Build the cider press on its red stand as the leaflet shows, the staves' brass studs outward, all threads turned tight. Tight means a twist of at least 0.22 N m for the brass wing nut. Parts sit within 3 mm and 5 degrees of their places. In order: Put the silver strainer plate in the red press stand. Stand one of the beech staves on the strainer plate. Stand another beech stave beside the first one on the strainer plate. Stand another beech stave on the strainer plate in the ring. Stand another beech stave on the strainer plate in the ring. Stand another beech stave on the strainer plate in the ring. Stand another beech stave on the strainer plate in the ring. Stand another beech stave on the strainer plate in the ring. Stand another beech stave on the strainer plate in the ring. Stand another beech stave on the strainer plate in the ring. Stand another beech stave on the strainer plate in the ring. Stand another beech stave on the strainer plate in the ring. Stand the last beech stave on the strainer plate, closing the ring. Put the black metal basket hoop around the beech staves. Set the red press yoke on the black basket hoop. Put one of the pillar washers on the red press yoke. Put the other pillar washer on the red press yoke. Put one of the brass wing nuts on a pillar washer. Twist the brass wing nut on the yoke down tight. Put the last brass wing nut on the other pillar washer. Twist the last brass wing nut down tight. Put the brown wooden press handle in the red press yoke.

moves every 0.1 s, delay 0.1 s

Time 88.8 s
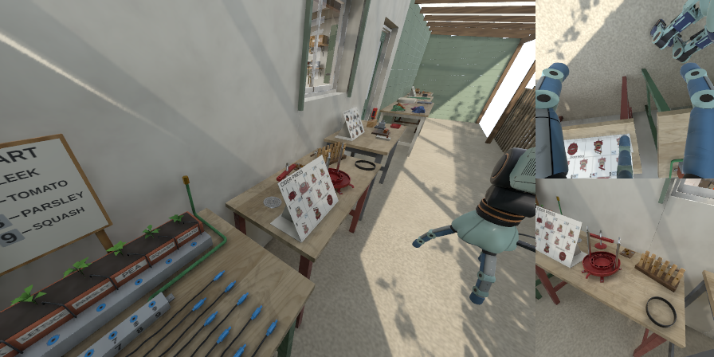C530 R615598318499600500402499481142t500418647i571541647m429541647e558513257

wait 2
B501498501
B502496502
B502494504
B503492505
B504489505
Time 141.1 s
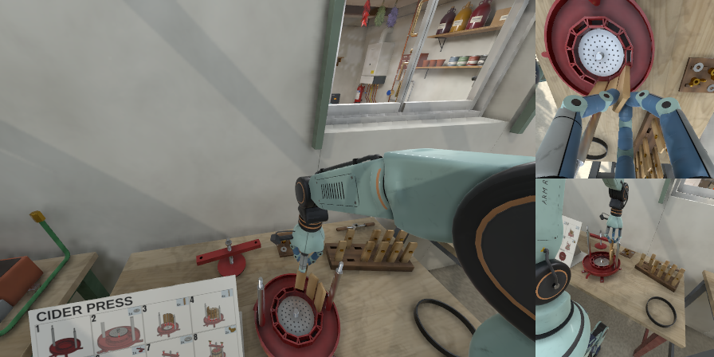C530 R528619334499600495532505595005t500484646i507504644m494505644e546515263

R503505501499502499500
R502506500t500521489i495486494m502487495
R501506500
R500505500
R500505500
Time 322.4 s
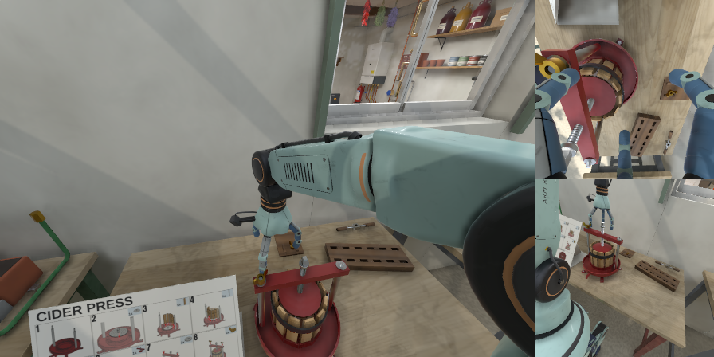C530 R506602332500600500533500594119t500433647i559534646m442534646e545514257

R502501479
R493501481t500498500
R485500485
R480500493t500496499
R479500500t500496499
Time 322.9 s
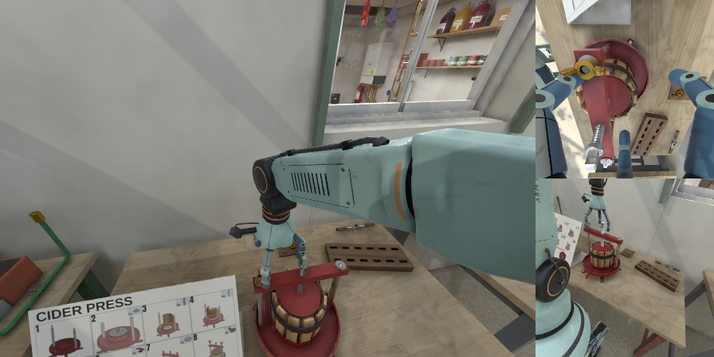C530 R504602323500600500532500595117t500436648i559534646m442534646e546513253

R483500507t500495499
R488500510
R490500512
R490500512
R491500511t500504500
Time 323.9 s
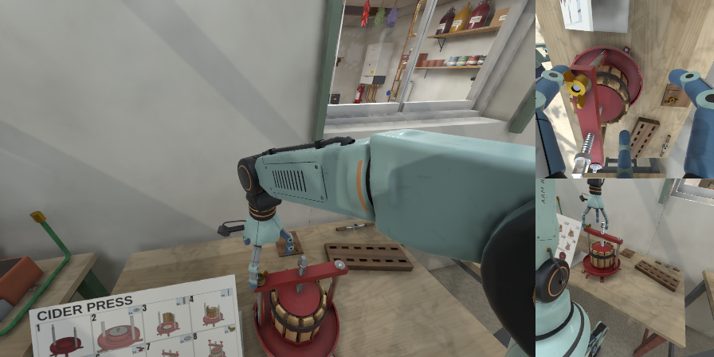C530 R499602328500600500527500596126t500422644i559534646m442534646e542514259

Rt500520503
Rt500521503
Rt500523503
R494499508t500524503
Rt500525503
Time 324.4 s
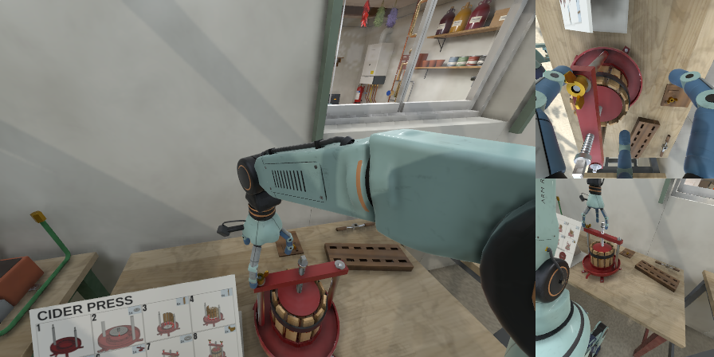C530 R498602328501600500527500596124t500424645i559534646m442534646e543514259

Rt500526503
Rt500526503
Rt500527502
Rt500528502
Rt500528502
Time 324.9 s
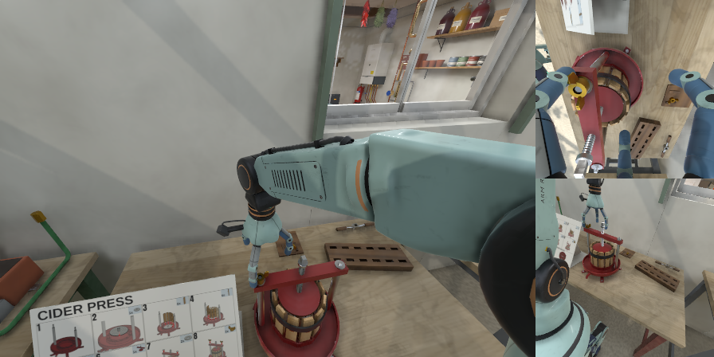C530 R498602328500600500528500596123t500427646i559534646m442534646e543514259

R496499508t500529502
R498500503t500529501
R501500498t500529501
R503499495
R505497494
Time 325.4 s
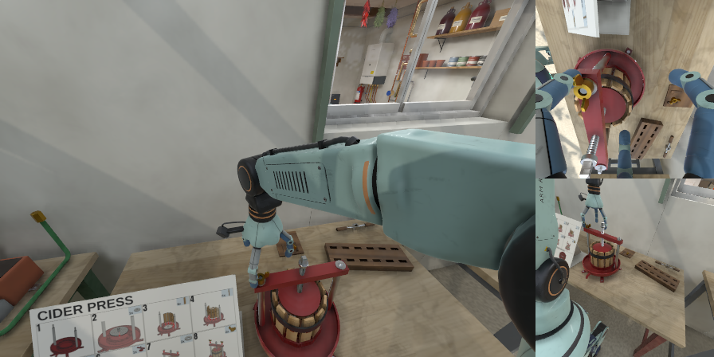C530 R499602325500600500530500595116t500437647i559534646m442534646e545513256

R504489498t500518500
R504483502t500512499
R506481508500500500500t500509499
R508483516500498500500t500498499i492495500m508496500
R513490528500496499500t500486499i489493500m511494500
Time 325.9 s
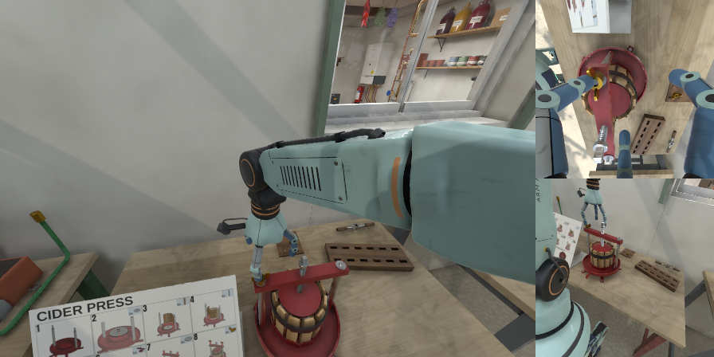C530 R501595324500600500531500595106t500452647i558534646m442533646e546513254

R519499538500494499500t500486499i489494500m511494500
R522515544500492500500t500491499i489494500m511494500
R521531546500492500500t500496500i489494500m511494500
R519542543500493499500i489494496m510494496
R517548541501492499500i490494492m510494492
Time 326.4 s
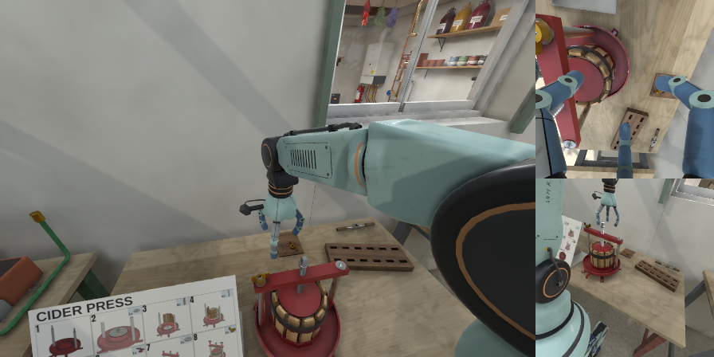C530 R511602346500600499519501598090t500435646i541524646m459524646e541519270

R516549539501492500500i488493487m512493487
R516550540501492500500i490494490m511494490
R517549543501491500500i490494495m510494495
R517547543502490500500t500508500i501500500m499500500
R517547542502491500500t500515500i498499498m502499498
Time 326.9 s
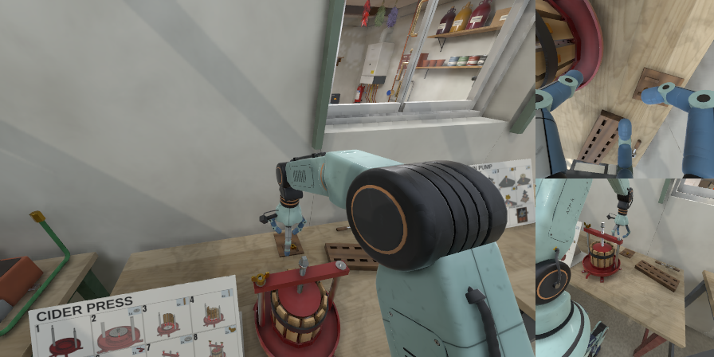C530 R520628368500600499504501600064t500435647i524514633m476514633e539534292

R517548540501491500500t500511500i496498499m504497499
R515545535501493500500t500509500
R512540528501495500500t500503500
R508529519502496500500t500499500
R505519511t500496500m501500500
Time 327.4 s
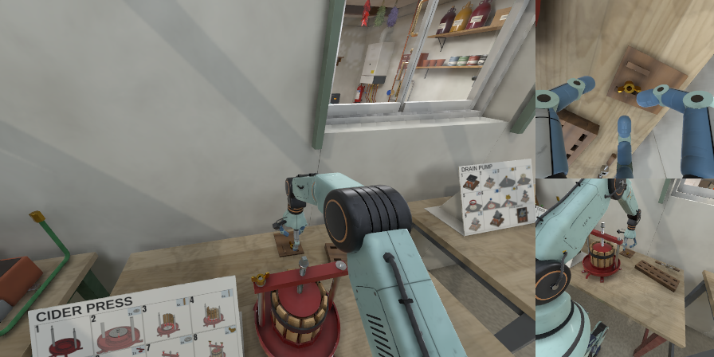C530 R528651386500600499490501600048t500451647i521512632m479511632e540553309

R502508505501499499500t500495500
Rt500488500i498499499m503499499
R499501500t500494501i494497497m506497497
Rt500503501i491495495m509495495
Ri493496496
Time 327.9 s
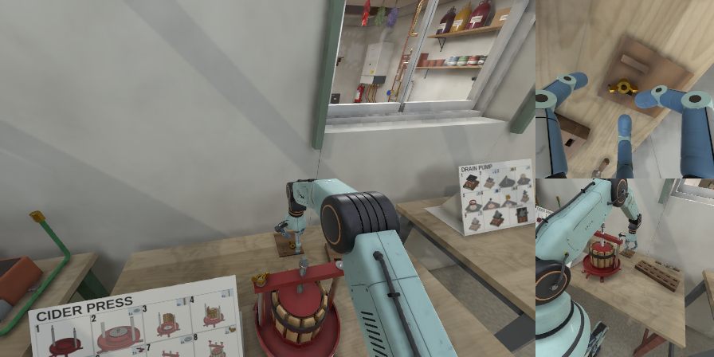C530 R529654388500600500489500599049t500440647i517510630m484510631e540555310

Rm504498498
Rt500501500i499499500m501499500
hold
Rt500501499i504502504m496502504
Rt500499500i514508511m483510513
Rt500501499i528516516m474515515
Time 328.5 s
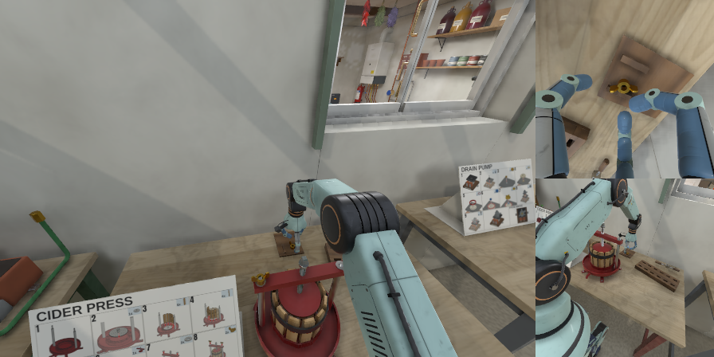C530 R529654388500600500489500599045t500446647i517510633m484509634e540555310

Rt500502499i529517513m472516512
Ri520511507m481511506
hold
Rt500499499i503502501
hold
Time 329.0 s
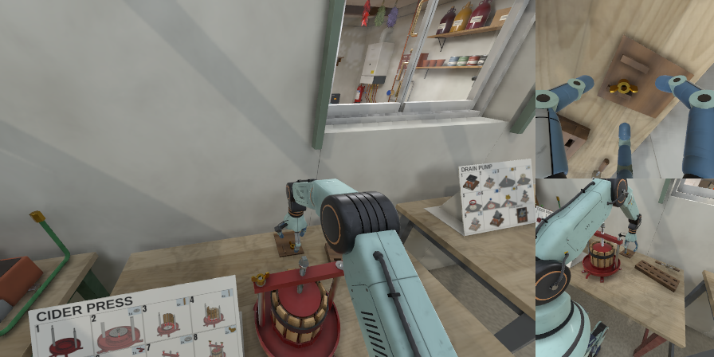C530 R529654388500600500489500599088t500447646i545526647m455526646e540555310

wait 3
Rt500509500i493496500m508496499
Rt500512496i490494496m511494495
Rt500512494i490494494m511494493
Rt500510491i489493488m512493488
Rt500513490i489494490m510494491
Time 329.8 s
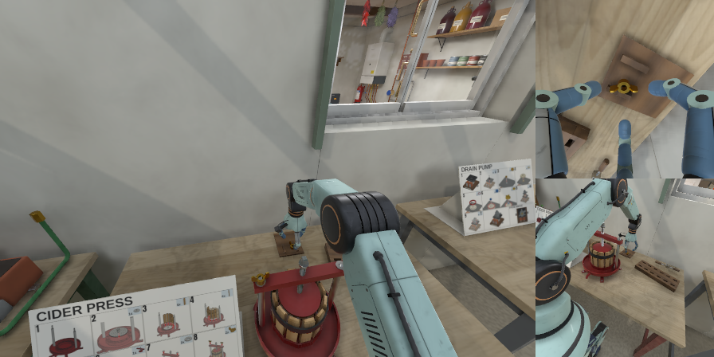C530 R529654388500600500489500599058t500462640i533519640m469518638e540555310

Ri490494493m509495495
Rt500506496i491495497m507496498
Ri494497499
Rt500503499
Rt500497501i499499499
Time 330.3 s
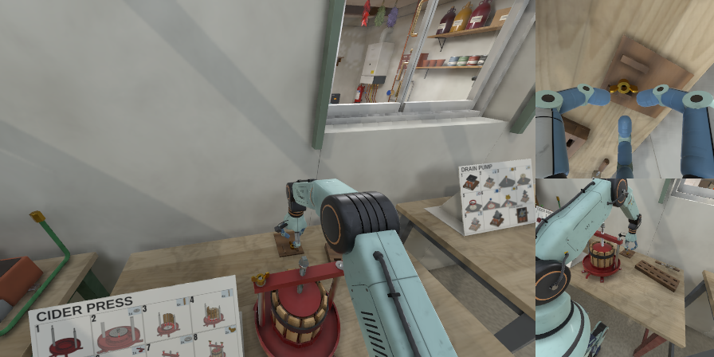C530 R529654388500600500489500599034t500473633i520512633m480512633e540555310

Rt500501499i496497498m504497498
Rt500501500i499499500m501499500
Rt500505498i497498498m503498498
Rt500502500i502501501m498501501
Rt500503501
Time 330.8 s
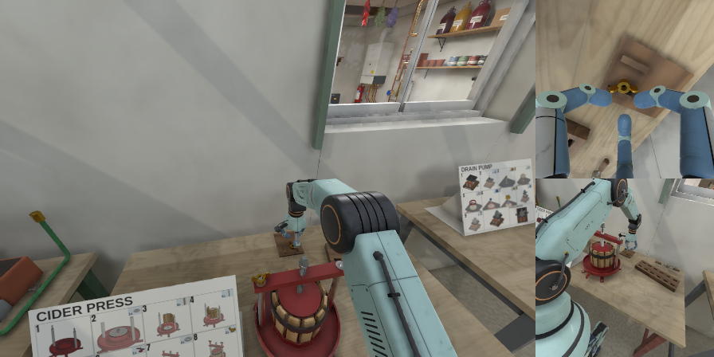C530 R529654388500600500489500599029t500476632i519510632m481511632e540555310

hold
Rt500501500
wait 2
R500506500
R500512499
R500518499500501501500
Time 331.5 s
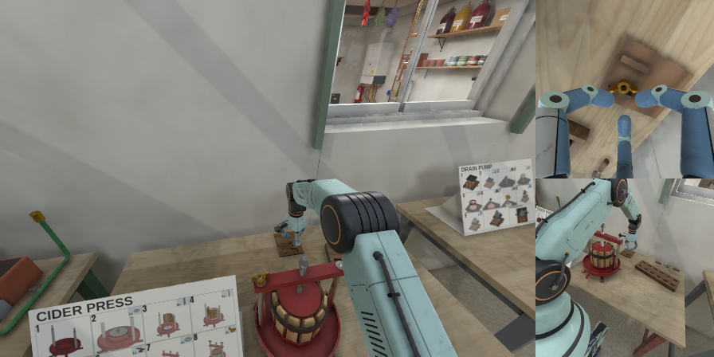C530 R529656388500600500489500599030t500477632i520511633m480511633e540556311

R500521499
R501520499500501500500
R500516499t500505500i496498500m504498500
R500508500
Rt500504500i496498500m504498500
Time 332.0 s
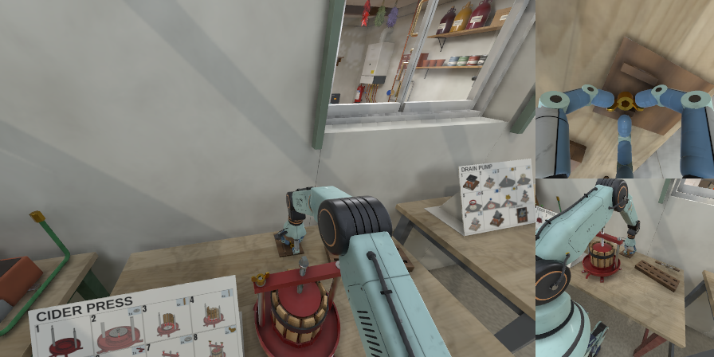C530 R529665387500600500490500600026t500480632i518510633m482510633e540560313

Rt500503500i496498500m504498500
Rt500503500i496498500m504498500
Rt500504500i495498500m504498500
Rt500499500i499500500m501500500
Rt500501498i496498497m504498497
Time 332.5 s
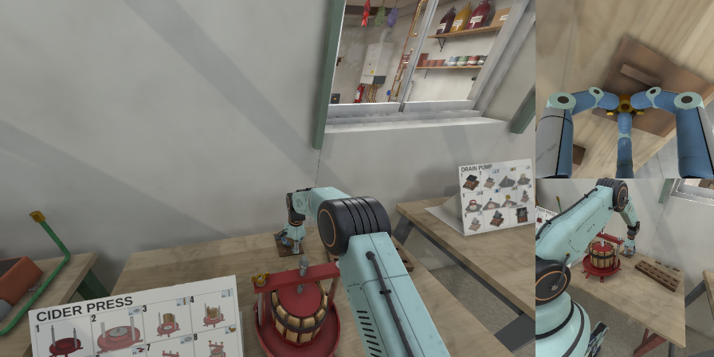C530 R529665387500600500490500600017t500484633i514508634m485508633e540560313

Rt500504497i493496494m507496495
Rt500506496i491495493m509495493
R500499500m509495494
R500493500i491497495
R500485500m509495495
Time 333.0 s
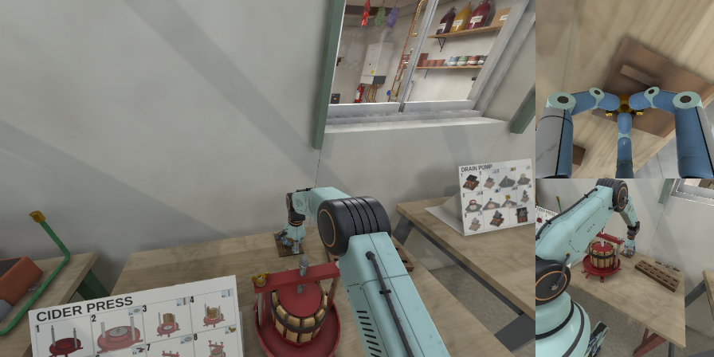C530 R529665387500600500490500600015t500484632i514506632m486508632e540559312

R501480497
R502477494
R503469487500498500500
R505461480500496500500
R508454472499495500500
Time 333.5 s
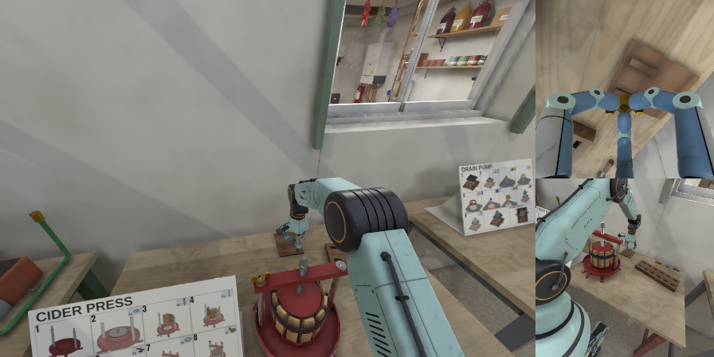C530 R531649382500600501487499599015t500484632i514506632m486508632e541547305

R511451467499495500500
R512451464499494500500
R512452463499493500500
R513451464499492499500
R514450464499492499500
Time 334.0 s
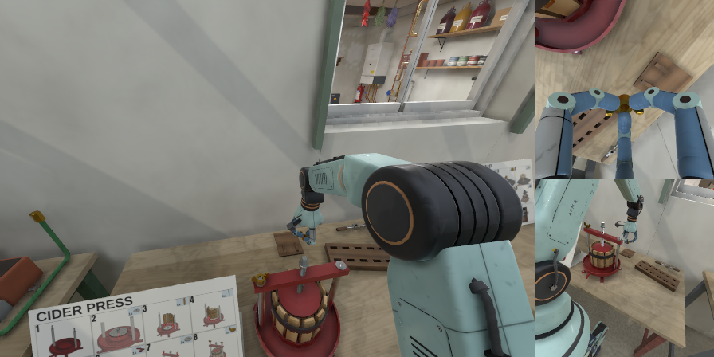C530 R537623363500600501475499597015t500484632i514506632m486508632e546526283

R514455460499494500500
R515459454499495500500
R516465450499496499500i491499495m509495494
R515470449499497499500
R514475453499497500500
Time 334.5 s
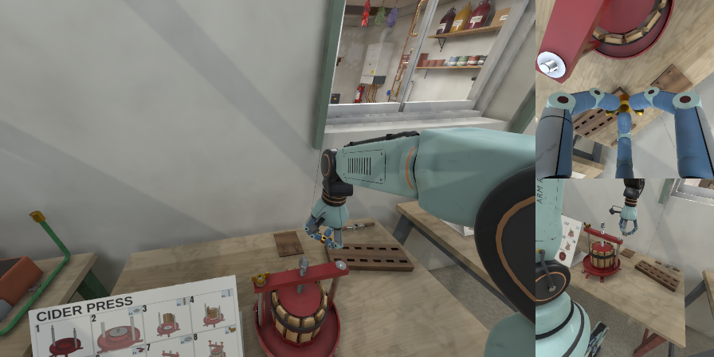C530 R544603338500600501467499594015t500485631i513507632m486508632e549513255

R513479458
R509486470498499500500
R506492481498499499500
R503497491
R501499497
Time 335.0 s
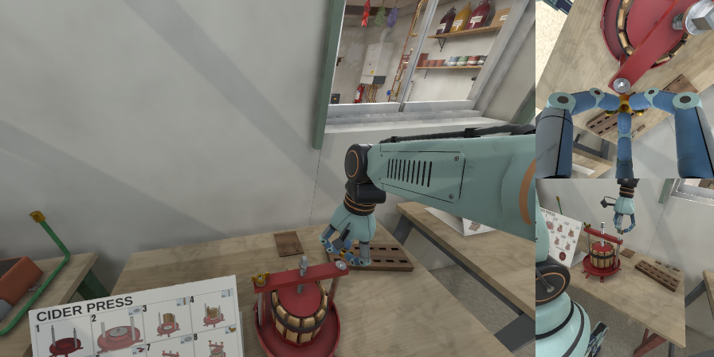C530 R549596324500600500464500593015t500485631i513507632m486508632e550510240

hold
hold
R500501499
R499503498
R499505498
R499505498
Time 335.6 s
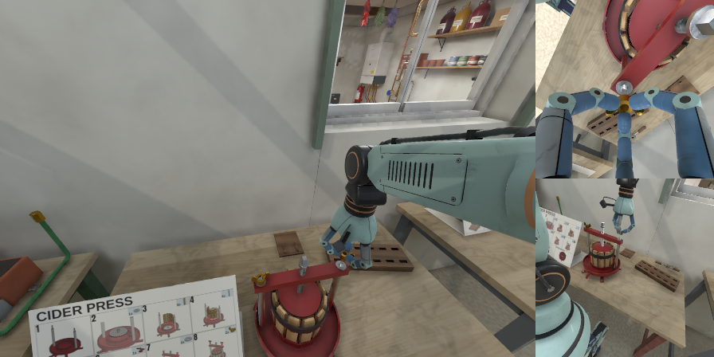C530 R548597323500600500464500593015t500485631i513507632m486508632e550510240

R499505498
R499505498
R500505498t500504498i491499495m510494493
R500505499
R500506500
